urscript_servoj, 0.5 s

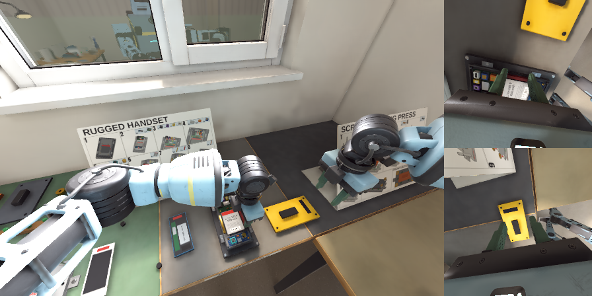R joints 122 67 -100 118 -89 85 -53, 434 -325 136, 0 0 -100, -97 -25 0, 48. L joints 99 -1 -91 86 74 -87 11, 427 -88 34, 0 -1 -100, -97 -25 0, 43. Torso joints 421. Base. Head -3 41. Camera 191 -5 537, 75 -4 -66, -5 -100 0
servoj([2.1313, 1.1623, -1.7466, 2.0633, -1.5588, 1.4871, -0.9294]) # right
rq_move(144) # right
servoj([1.7261, -0.0100, -1.5862, 1.4928, 1.2881, -1.5267, 0.1935]) # left
rq_move(156) # left
set_torso([0.421])
set_base([0.000, 0.000, 0.0000])
set_head([-0.0500, 0.7197])

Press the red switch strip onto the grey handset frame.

servoj([2.1296, 1.1623, -1.7475, 2.0623, -1.5595, 1.4859, -0.9302]) # right
servoj([1.7267, -0.0086, -1.5848, 1.4939, 1.2890, -1.5286, 0.1929]) # left
rq_move(120) # left
set_base([0.000, 0.000, 0.0001])
